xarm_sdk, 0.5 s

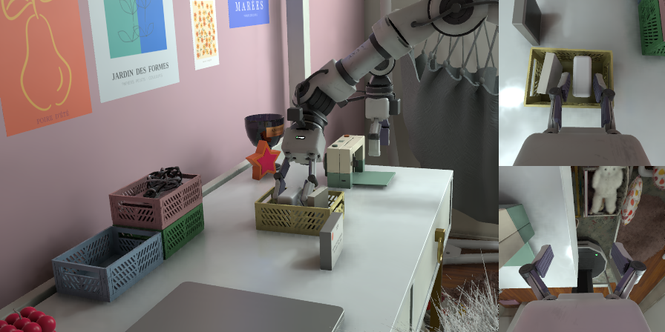R 648 -23 792, 0 0 -100, 0 -100 0, 96. L 715 409 810, -2 70 -71, 100 3 0, 41. Camera 354 1350 1151, 41 -87 -27, -91 -41 -5
right.set_servo_cartesian([648.3, -22.5, 792.3, 180.0, 0.2, 0.0])
right.set_gripper_position(850)
left.set_servo_cartesian([714.9, 409.3, 810.2, 179.9, -44.8, 91.7])
left.set_gripper_position(359)

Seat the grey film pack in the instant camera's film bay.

right.set_servo_cartesian([648.3, -22.6, 792.2, 180.1, 0.2, 0.0])
left.set_servo_cartesian([711.6, 408.4, 849.2, 179.5, -42.7, 92.0])
